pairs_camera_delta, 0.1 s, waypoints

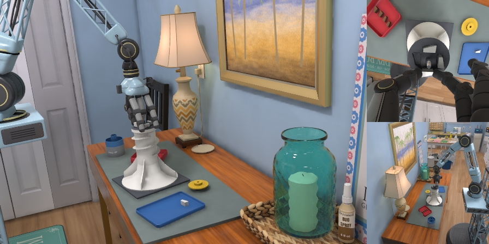R -181 -4 1505, 8 96 26, 56 17 -81, 20, tips 0 -24 175, 30 95 176, 0 19 178, -30 95 176. Camera 1414, -8 -96 -26

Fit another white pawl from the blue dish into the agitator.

position x=+1 y=+4 z=+1 rotation rx=+0.3 ry=+0.5 rz=-0.2 grip=-14 thumb thumb_x=+0 thumb_y=+11 thumb_z=-4 index index_x=+0 index_y=+0 index_z=+0 middle middle_x=+0 middle_y=-17 middle_z=-7 ring ring_x=+0 ring_y=+0 ring_z=+0
